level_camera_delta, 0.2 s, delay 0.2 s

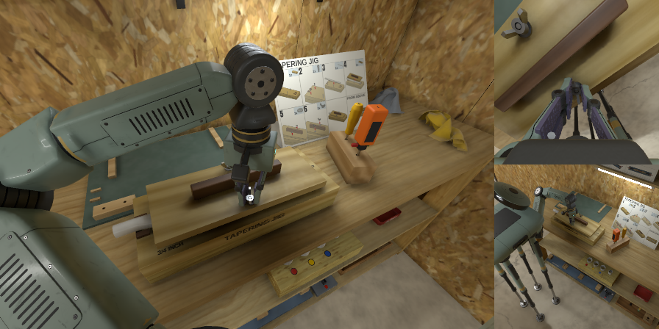R 7 345 300, 0 100 0, 97 0 -23, 15. Base. Camera 476, 0 66 75, 100 0 0

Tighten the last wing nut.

R499500499500575500516 B500500500
